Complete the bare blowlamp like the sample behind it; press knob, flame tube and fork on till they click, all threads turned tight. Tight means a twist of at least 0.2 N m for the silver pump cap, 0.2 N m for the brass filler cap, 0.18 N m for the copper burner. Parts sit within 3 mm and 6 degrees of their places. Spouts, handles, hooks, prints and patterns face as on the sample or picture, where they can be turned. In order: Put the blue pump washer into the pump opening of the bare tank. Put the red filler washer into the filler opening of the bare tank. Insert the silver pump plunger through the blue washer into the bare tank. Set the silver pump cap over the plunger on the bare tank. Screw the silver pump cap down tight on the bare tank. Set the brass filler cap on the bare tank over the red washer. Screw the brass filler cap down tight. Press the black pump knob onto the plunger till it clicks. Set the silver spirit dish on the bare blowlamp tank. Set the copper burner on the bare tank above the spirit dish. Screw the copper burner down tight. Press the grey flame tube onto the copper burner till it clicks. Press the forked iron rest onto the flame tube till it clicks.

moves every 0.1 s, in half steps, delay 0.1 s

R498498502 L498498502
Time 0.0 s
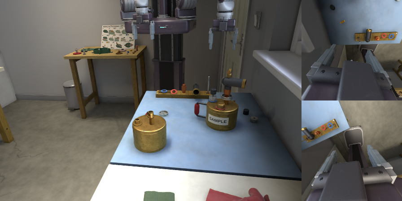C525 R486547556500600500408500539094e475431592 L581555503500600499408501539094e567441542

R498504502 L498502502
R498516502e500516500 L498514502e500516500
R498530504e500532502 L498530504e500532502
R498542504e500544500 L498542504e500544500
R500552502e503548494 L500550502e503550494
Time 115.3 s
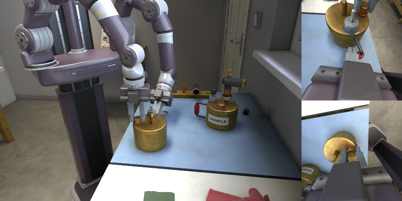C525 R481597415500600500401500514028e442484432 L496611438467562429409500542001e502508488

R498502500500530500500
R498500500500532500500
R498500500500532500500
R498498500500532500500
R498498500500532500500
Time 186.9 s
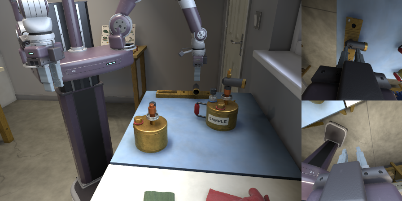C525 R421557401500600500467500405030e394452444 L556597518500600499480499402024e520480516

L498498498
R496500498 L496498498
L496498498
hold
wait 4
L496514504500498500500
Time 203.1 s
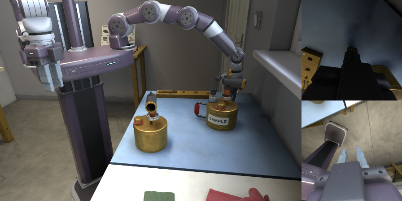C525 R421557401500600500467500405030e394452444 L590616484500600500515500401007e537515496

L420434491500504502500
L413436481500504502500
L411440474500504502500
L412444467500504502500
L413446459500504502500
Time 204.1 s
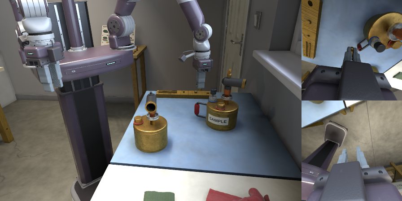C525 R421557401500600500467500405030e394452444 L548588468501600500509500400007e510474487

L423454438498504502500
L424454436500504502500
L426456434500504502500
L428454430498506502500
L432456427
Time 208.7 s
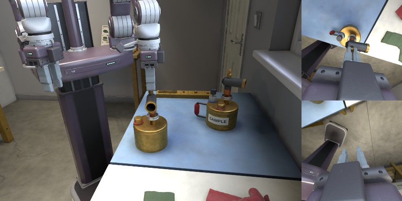C525 R421557401500600500467500405030e394452444 L496566412500600500497500400007e478467465

hold
L498502502
L498508502
L498512502
L498516502
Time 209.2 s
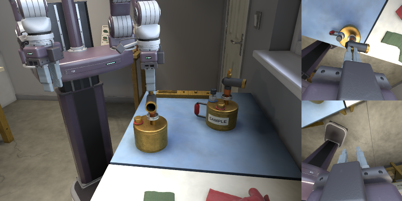C525 R421557401500600500467500405030e394452444 L496566412500600499497499400007e478467465

L498522502
L500526502
L500532502
L498536502
hold
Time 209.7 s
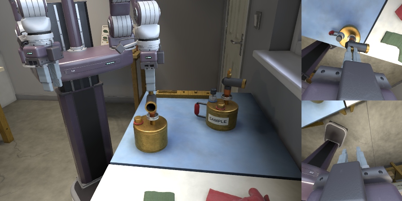C525 R420557401500600499467500405030e394452444 L496566412500600499497499400007e478467464

hold
hold
L500542502
L498544502
L498546502
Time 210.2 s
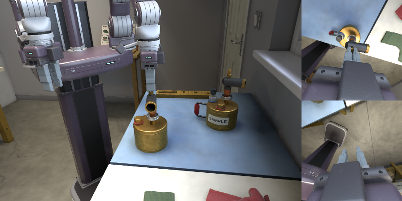C525 R420557402500600499467500405030e394452444 L496566412500600499498499400007e478467464

hold
hold
L498522502
L498504502
L498498502
L498498502502500500513
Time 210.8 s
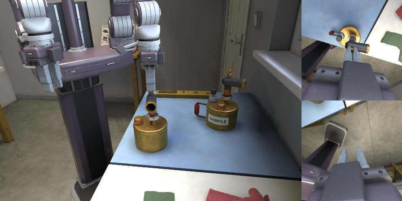C525 R421558401500600500467500405030e394452444 L496566412500600499498499400007e478467465

hold
hold
hold
L500496502
L500482502
L500466504
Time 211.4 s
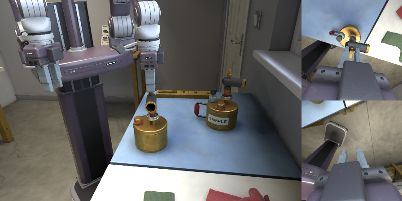C525 R421557401500600500467500405030e394452444 L496566411500600500498500400020e478467465

L501460510
L506460519
L516464534
L522472552
L530480567
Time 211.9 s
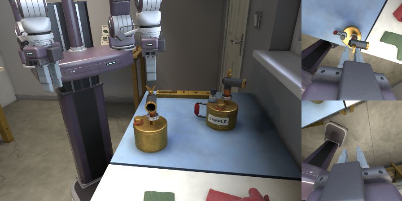C525 R420557401500600500467500405030e394452444 L498556415500600500498500400020e477461471

L535482579
L537486582
L535490579
L530492567
L524494554
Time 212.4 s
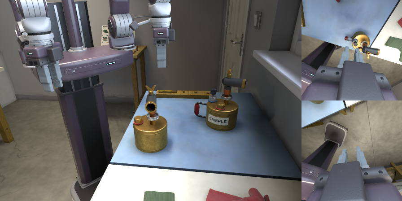C525 R421557401500600500467500405030e394452444 L507552435500600499497499400020e478455484

L516496536
L509496523
L503498512
hold
L500500502500500500500
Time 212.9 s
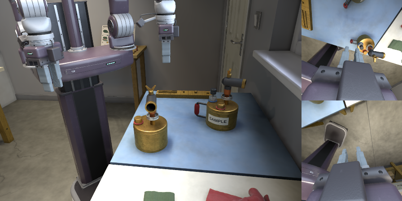C525 R421557401500600500467500405030e394452444 L511551444500600500497500400020e478453490

hold
hold
hold
hold
hold
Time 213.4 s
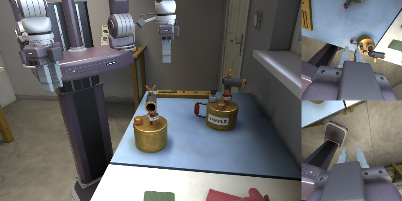C525 R421557401500600500467500405030e394452444 L511551444500600500497500400020e479453490

hold
hold
hold
hold
hold
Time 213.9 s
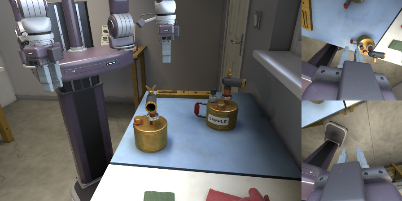C525 R421557401500600500467500405030e394452444 L511551444500600500497500400020e479453490

done
